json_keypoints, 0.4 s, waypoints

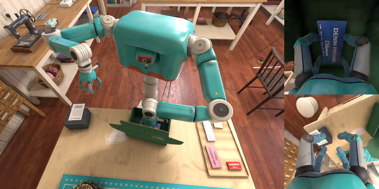R 403 -186 1124, 17 0 -98, 69 71 12, 43, tips 0 -28 123, 28 0 123, 0 28 123, -28 0 123. L 384 159 932, -1 0 -100, 55 84 0, 77, tips 0 45 123, 44 0 123, 0 -45 123, -44 0 123. Base. Camera 674 272 1683, -52 -27 -81, -44 90 -2
{"right": {"points": [382.3, -185.5, 1241.8, 381.1, -208.2, 1119.8, 424.9, -163.4, 1127.4], "thumb": [0.0, -28.0, 123.0], "index": [28.3, 0.0, 123.2], "middle": [0.0, 28.5, 122.8], "ring": [-27.8, 0.0, 123.1]}, "left": {"points": [385.3, 159.5, 1051.5, 411.0, 200.0, 931.3, 357.8, 118.9, 931.7], "thumb": [0.0, 45.1, 123.0], "index": [44.0, 0.0, 123.0], "middle": [0.0, -45.2, 123.1], "ring": [-43.8, 0.0, 123.1]}, "base": [0.0, 0.0, 0.000]}

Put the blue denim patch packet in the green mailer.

{"right": {"points": [382.3, -185.3, 1241.8, 381.2, -207.9, 1119.8, 424.8, -163.4, 1127.3], "thumb": [0.0, -27.5, 123.0], "index": [28.4, 0.0, 123.1], "middle": [0.0, 28.6, 122.7], "ring": [-28.1, 0.0, 123.2]}, "left": {"points": [384.7, 159.8, 1045.8, 406.3, 194.2, 925.6, 361.2, 125.5, 925.9], "thumb": [0.0, 33.0, 121.4], "index": [25.0, 3.0, 120.0], "middle": [0.0, -25.1, 120.1], "ring": [-23.8, 3.0, 119.1]}, "base": [0.1, 0.0, 0.000]}
